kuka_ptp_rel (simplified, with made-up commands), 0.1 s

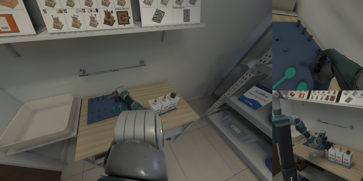R joints -12 29 46 78 29 -55 -1, 316 -647 63, -1 0 -100, 70 -71 -1, 38, tips 15 19 124, 24 72 125, 6 72 125, -10 41 58, -21 40 53. Torso joints 815. Base. Head -84 45. Camera 61 -87 779, 7 -70 -71, -99 -10 0

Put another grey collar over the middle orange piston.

PTP_REL {A1 -5.05, A2 0.28, A3 3.04, A4 2.44, A5 6.86, A6 -1.11, A7 -5.60}
GRIP(23.4)
SET_ring({ring_x -0.4, ring_y 0.8, ring_z -1.0})
